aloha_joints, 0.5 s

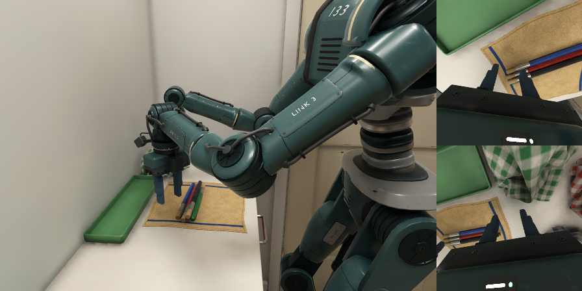R joints 33 2 -9 78 7 -111 9, 518 -191 852, -1 0 -100, 0 -100 0, 45. L joints 49 9 -58 75 44 -98 16, 485 38 844, 0 1 -100, -59 -81 -1, 45. Torso joints 448. Base. Camera 278 697 1208, 11 -94 -32, -99 -12 0
[0.848, 0.156, -1.021, 1.317, 0.769, -1.714, 0.271, 0.41, 0.575, 0.031, -0.165, 1.366, 0.121, -1.939, 0.164, 0.41, 0.448, 0.000, 0.000, 0.000]

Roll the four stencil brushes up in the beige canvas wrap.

[0.845, 0.129, -0.949, 1.220, 0.717, -1.698, 0.492, 0.41, 0.601, -0.018, -0.193, 1.287, 0.097, -1.890, 0.201, 0.41, 0.448, 0.000, 0.000, 0.000]
